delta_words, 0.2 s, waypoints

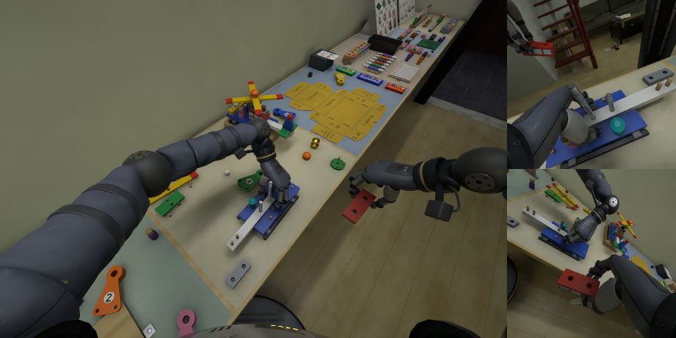R 280 449 264, 0 100 0, -70 0 72, 32, tips 15 24 124, 24 70 126, 6 70 125, -10 43 56, -22 41 51. L 49 573 327, -20 95 -26, -79 1 62, 32, tips 15 -23 124, 24 -70 125, 7 -70 124, -10 -43 57, -22 -42 51. Base. Head 0 52. Camera 622, 0 78 62, 100 0 0

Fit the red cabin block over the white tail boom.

R right 0 close 15t502520495i499490498m500491497r500500500l500500500 L up 1 open 6t500502500i500498500m499495501r500502506l501502506 B500500500 E500499
